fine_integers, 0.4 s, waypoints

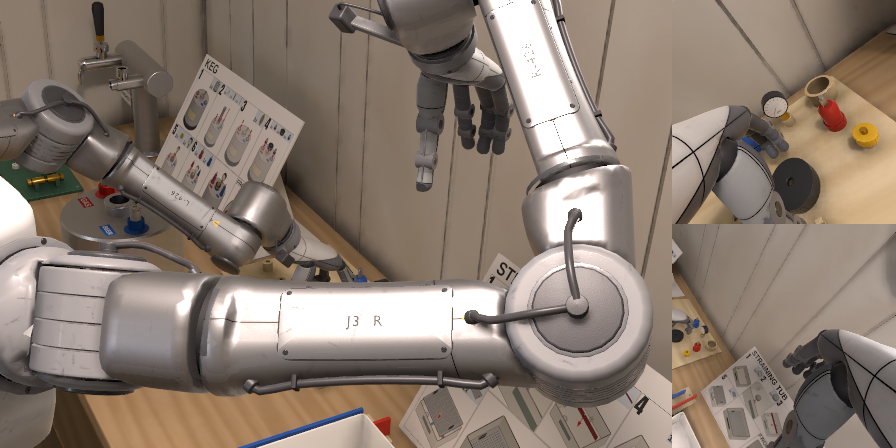R 499 -333 538, 0 0 -100, 100 0 0, 104, tips 9 -10 133, 25 112 135, 7 113 135, -11 113 131. L 793 38 46, -1 0 -100, -91 41 0, 78, tips 11 -3 134, 26 -97 135, 7 -98 135, -11 -44 71. Base. Camera -367 -786 980, 73 50 -48, 58 -82 3
49896,-33288,53834,-22199,-22199,6,10370,876,-997,13307,2489,11225,13492,652,11268,13534,-1138,11308,13135,79332,3754,4580,17059,-26307,-18,7802,1084,-319,13382,2557,-9716,13524,696,-9766,13496,-1096,-4373,7123,0,0,0

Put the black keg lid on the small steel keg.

49940,-33309,53812,-22196,-22197,1,10370,877,-993,13308,2491,11221,13493,655,11266,13535,-1140,11305,13136,79400,3773,3158,17083,-26328,7,4664,1344,-1998,13382,2557,-8253,13524,696,-8331,13498,-1094,-4372,7130,-3,3,0
